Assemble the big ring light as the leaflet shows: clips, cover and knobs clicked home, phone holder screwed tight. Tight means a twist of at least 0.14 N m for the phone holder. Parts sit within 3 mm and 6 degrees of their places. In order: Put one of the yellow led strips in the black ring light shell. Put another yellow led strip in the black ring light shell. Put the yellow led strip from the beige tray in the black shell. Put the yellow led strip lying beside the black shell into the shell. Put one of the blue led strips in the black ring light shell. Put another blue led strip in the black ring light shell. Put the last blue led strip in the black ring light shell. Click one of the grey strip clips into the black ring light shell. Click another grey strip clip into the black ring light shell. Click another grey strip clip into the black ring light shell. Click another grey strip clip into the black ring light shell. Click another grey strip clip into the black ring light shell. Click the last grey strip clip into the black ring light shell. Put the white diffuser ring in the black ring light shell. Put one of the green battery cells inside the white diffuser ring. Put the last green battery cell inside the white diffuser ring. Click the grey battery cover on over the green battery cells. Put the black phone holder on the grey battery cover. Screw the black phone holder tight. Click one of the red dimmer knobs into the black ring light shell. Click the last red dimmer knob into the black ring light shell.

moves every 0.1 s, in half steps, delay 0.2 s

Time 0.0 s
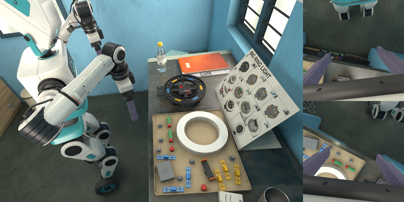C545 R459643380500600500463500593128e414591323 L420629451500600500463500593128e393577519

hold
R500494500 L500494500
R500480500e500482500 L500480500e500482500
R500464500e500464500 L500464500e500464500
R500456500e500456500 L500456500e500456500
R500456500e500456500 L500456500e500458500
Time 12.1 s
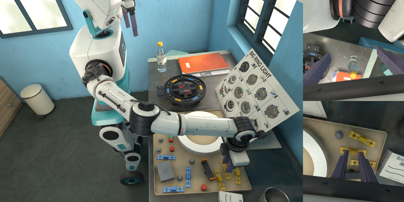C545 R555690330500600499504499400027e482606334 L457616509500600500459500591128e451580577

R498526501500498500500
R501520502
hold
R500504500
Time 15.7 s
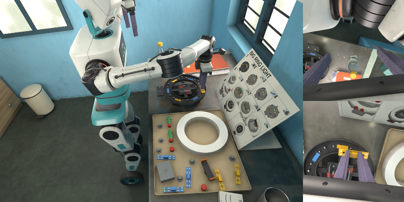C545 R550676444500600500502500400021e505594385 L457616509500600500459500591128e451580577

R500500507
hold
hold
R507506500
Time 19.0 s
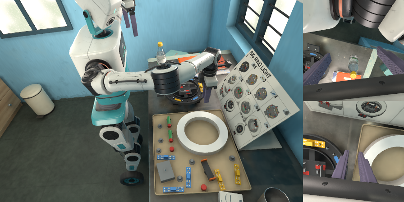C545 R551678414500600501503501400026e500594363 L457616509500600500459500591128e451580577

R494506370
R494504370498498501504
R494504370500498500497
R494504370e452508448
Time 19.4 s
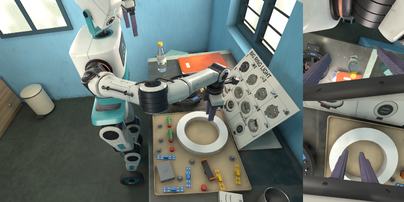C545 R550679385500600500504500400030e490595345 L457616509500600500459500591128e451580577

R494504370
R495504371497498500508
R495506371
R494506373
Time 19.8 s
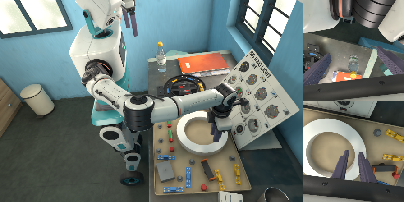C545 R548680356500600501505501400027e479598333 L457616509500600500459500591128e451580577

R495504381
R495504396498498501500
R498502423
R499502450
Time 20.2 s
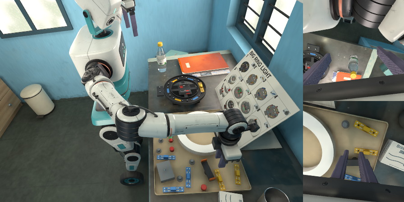C545 R547681329500600501506501400028e473601328 L457616509500600500459500591128e451580577

R500500476
R500500493
hold
hold
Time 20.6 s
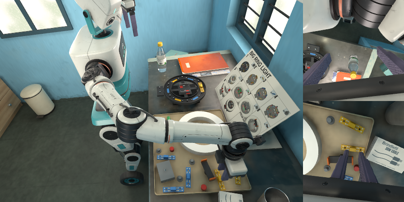C545 R547681320500600500507500400028e473603327 L457616509500600500459500591128e451580577

R500516503
R500536503e504506502
R498550501e504512502
R500552503500498500500e507516503
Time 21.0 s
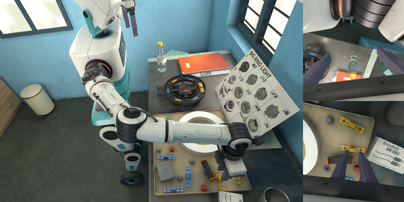C545 R547684320500600500507500400028e473603327 L457616509500600500459500591128e451580577

R498544501e505510504
R500530500e504510502
R500514500e500506500
R500504500
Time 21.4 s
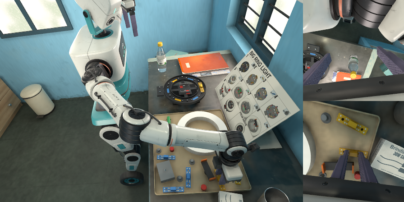C545 R547694320500600500508500400028e475606328 L457616509500600500459500591128e451580577

hold
R500500500500500500472
hold
R500500500
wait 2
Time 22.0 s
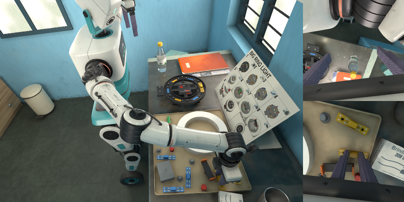C545 R547695320500600500508500400028e475607328 L457616509500600500459500591128e451580577

hold
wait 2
R500478500
R497452507500498500500
R490432534500488500500
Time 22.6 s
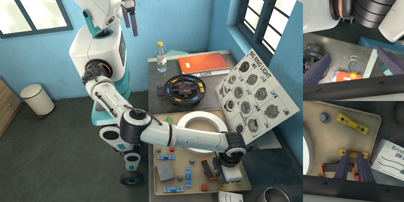C545 R547695320500600500508500400021e475607328 L457616509500600500459500591128e451580577

R482430564500478500500
R473450594500472500500
R467474616501468502500
R465488627501466502500
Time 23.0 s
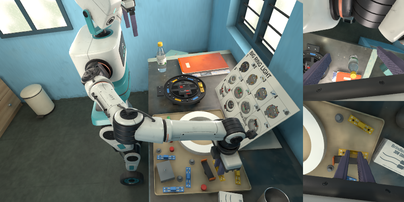C545 R545682328501600499516499401021e470602326 L457616509500600500459500591128e451580577

R464494630501468502500e507486507
R463494631502468503500e518480515
R463494631502466503500e525482519
R464494630503466500500e537482528
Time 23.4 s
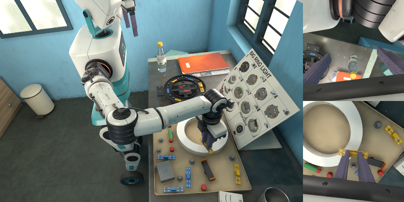C545 R537678354501600499540498408021e468599325 L457616509500600500459500591128e451580577

R464496630503468500500
R463494631501468502500
R463494631501466502500
R464494630503466500500e558478565
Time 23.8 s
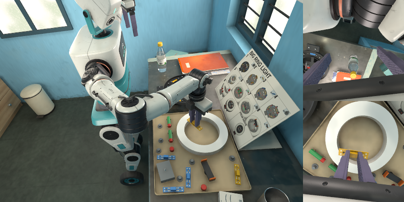C545 R529677383501600499562499421021e476595331 L457616509500600500459500591128e451580577

R465494627503468500500e556476573
R465498617501470502500e554484577
R470504604501474502500e547490574
R480512575503482500500
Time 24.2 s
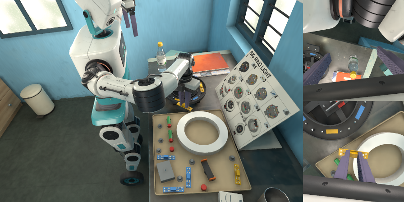C545 R521675411501600499579499439021e489590345 L457616509500600500459500591128e451580577

R488518545503492500500
R497512520
R501504504
R500500500
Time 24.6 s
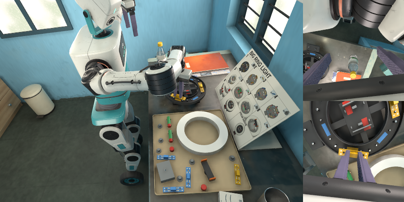C545 R516678428500600500587500451021e497589358 L457616509500600500459500591128e451580577

hold
R500502500
R500510500500498500500
R499520498500496500500
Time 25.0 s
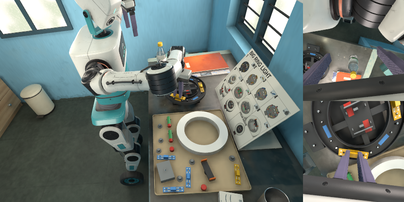C545 R516678429500600500587500451021e497590359 L457616509500600500459500591128e451580577

R499520498
R500516500
R500516500
R500514500
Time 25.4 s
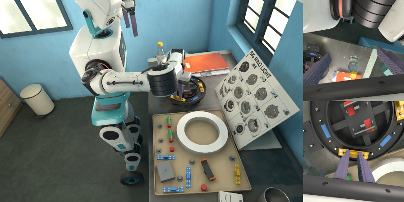C545 R515682428500600500588500453021e498591359 L457616509500600500459500591128e451580577

R500508500
hold
hold
R500502500500500500514
R500502500500500500505
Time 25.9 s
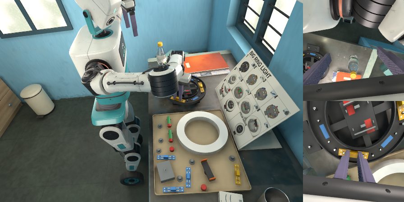C545 R515684428500600500588500452021e498593359 L457616509500600500459500591128e451580577

hold
hold
hold
hold
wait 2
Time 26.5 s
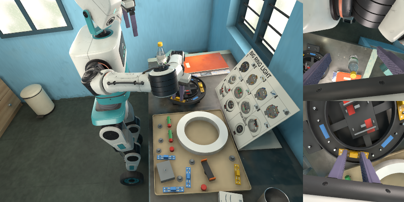C545 R515684428500600500588500452035e498593359 L457616509500600500459500591128e451580577

hold
hold
R504480492
R511464480500502500500
R525468448502516499500
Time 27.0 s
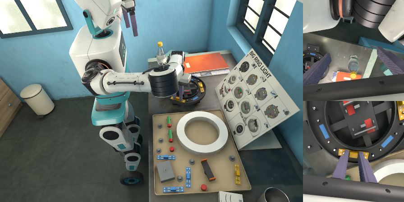C545 R515684428500600500588500452026e498593359 L457616509500600500459500591128e451580577

R542482414502530499500
R558500388500540497500
R565514374499546496500e452516431
R565518376501546494500e451512441
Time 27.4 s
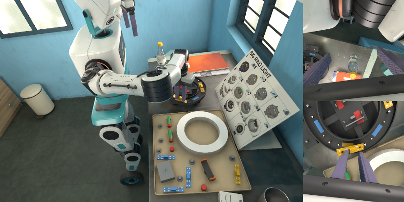C545 R519677419500600502583501444027e492591350 L456616509500600500459500591128e451580577

R558512381501544494500
R557510382499544496500
R558512381500546497500
R558512381500546497505
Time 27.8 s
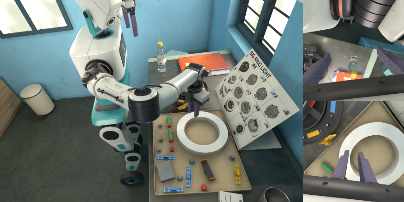C545 R533680393504600503559501419026e482595336 L457616509500600500459500591128e451580577

R557510382499544496500
R555510383498544494500e491508491
R557510382498544494500e499506498
R558510381498544494497e508512504
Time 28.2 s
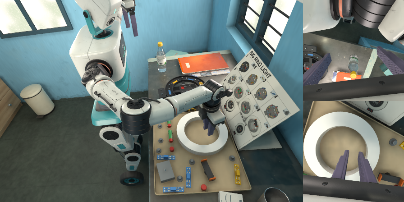C545 R546682367506600503528501404026e477599331 L457616509500600500459500591128e451580577

R558512384499542496500e519516513
R553512394499540496500e529516521
R546516409497534495500
R533522435497522495500
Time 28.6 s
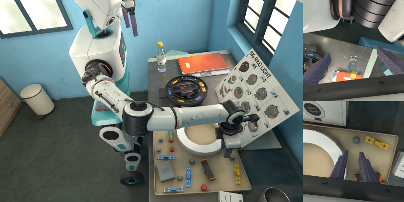C545 R558685341510600500495501400028e479602332 L457616509500600500459500591128e451580577

R521524463498512497500
R511514485
hold
hold
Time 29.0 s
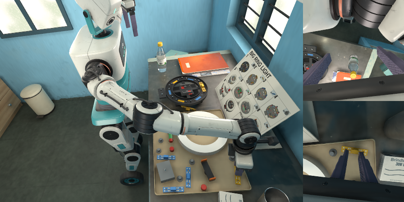C545 R565689326511599497477500403028e485606336 L457616509500600500459500591128e451580577

R500500500
R502502499
R502512499
R500522500
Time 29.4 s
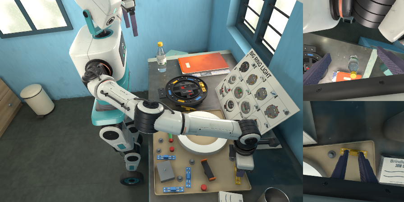C545 R566689325512599497477500403028e485607337 L457616509500600500459500591128e451580577

R500526500
R500522500
R500512500
hold
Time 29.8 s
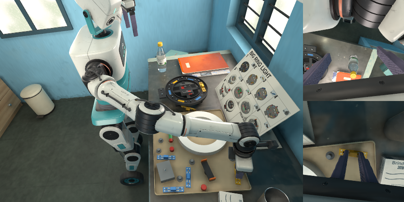C545 R566693325512599497477500403028e486609337 L457616509500600500459500591128e451580577

hold
R500500500500500500472
hold
hold
hold
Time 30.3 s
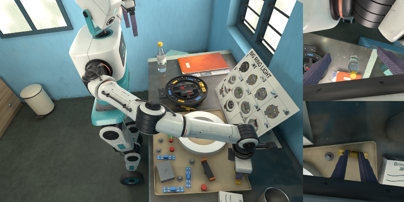C545 R566695325512599497477500403028e486609337 L457616509500600500459500591128e451580577

hold
hold
R500478503
R497456510500502500500
R486446539500508500500
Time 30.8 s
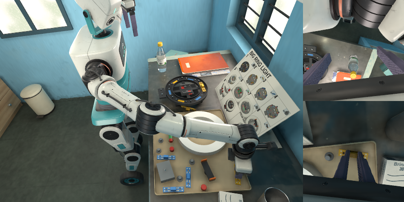C545 R566695325512599497477500403021e486609337 L457616509500600500459500591128e451580577

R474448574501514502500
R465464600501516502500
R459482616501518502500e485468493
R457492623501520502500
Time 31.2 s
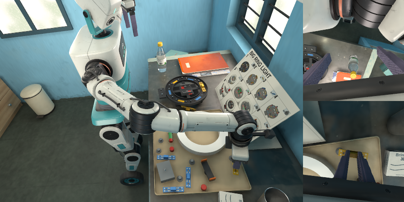C545 R563684334512599496471500404021e481603334 L457616509500600500459500591128e451580577

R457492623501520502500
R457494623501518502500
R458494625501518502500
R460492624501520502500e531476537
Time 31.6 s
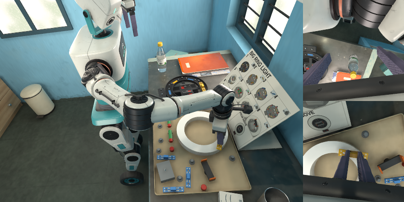C545 R554681360512599494458500409021e480597333 L457616509500600500459500591128e451580577

R457492623503520500500e535472546
R457492623503520500500
R459492622501520502500
R457494623501518502500
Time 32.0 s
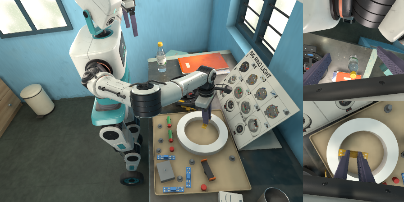C545 R544680387511599493445500416021e486592341 L457616509500600500459500591128e451580577

R457494623501518502500
R459492622501520502500e538480586
R457492623503520500500e534480594
R460490624502518499500
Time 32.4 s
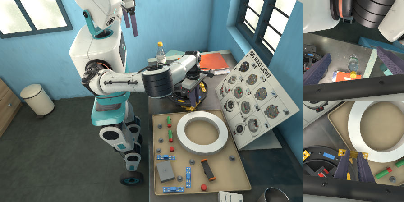C545 R535678414509599491434499425021e495588357 L457616509500600500459500591128e451580577

R459492622500518500500
R457492623501520502500
R459494622503520500500
R460498611502518499500
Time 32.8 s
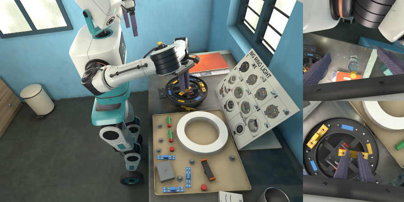C545 R525676441508599490423499436021e502584379 L457616509500600500459500591128e451580577

R466502597502514499500
R478510569502508499500
R487516541502504499500
R495514518
